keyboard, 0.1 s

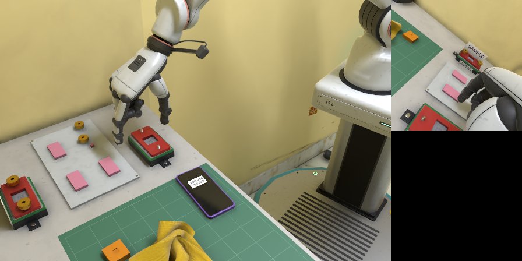R -135 579 777, 1 100 0, -79 1 -61, 75, tips 21 2 176, 21 134 178, 9 62 105, -14 57 93, -30 56 85. Camera 1449, 0 60 80, 100 0 0

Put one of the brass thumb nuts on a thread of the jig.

> a7 w1 x16 thumb 0 4 0 index 0 -3 0
